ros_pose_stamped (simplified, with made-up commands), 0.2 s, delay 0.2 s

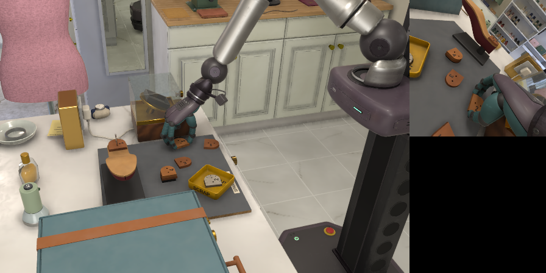R 579 -137 30, 1 -1 -100, 99 17 0, 39, tips 15 15 124, 24 68 126, 7 69 125, -10 41 61, -21 40 56. Camera 815 889 734, -25 -80 -54, -96 28 2
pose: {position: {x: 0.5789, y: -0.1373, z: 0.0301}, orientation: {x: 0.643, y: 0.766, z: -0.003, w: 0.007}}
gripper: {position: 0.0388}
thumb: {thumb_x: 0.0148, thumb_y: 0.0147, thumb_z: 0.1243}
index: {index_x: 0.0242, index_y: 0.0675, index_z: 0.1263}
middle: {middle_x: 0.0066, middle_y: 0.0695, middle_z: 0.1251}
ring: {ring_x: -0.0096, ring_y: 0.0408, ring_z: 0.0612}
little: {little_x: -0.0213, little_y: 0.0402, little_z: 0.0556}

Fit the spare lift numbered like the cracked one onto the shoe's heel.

pose: {position: {x: 0.5795, y: -0.1364, z: 0.0448}, orientation: {x: 0.643, y: 0.766, z: -0.003, w: 0.006}}
gripper: {position: 0.0243}
thumb: {thumb_x: 0.0158, thumb_y: 0.0213, thumb_z: 0.1237}
index: {index_x: 0.0232, index_y: 0.0610, index_z: 0.1249}
middle: {middle_x: 0.0066, middle_y: 0.0683, middle_z: 0.1247}
ring: {ring_x: -0.0097, ring_y: 0.0410, ring_z: 0.0613}
little: {little_x: -0.0210, little_y: 0.0402, little_z: 0.0555}
